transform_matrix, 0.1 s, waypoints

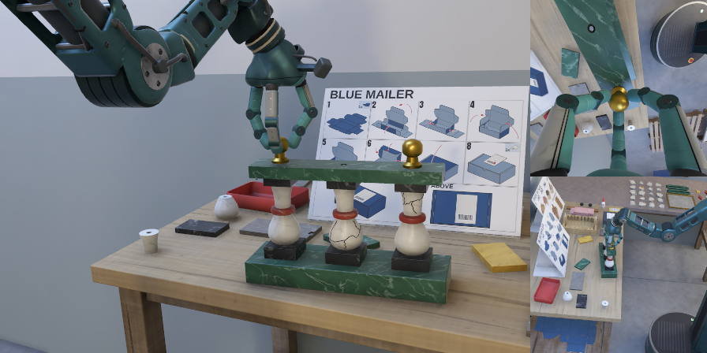R 623 19 233, 0 1 -100, -79 62 1, 28, tips 0 -22 151, 20 11 151, -19 11 151. Base. Camera -180 -496 428, 80 54 -25, 55 -83 -6
matrix: -0.618 -0.786 0.001 0.623 -0.786 0.618 0.012 0.019 -0.010 0.007 -1.000 0.233; gripper: 0.028; thumb: 0.000 -0.022 0.151; index: 0.020 0.011 0.151; middle: -0.019 0.011 0.151
base: 0.000 0.000 0.000

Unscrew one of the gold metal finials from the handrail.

matrix: -1.000 0.027 -0.005 0.624 0.027 1.000 0.006 0.020 0.005 0.006 -1.000 0.232; gripper: 0.027; middle: -0.018 0.010 0.151
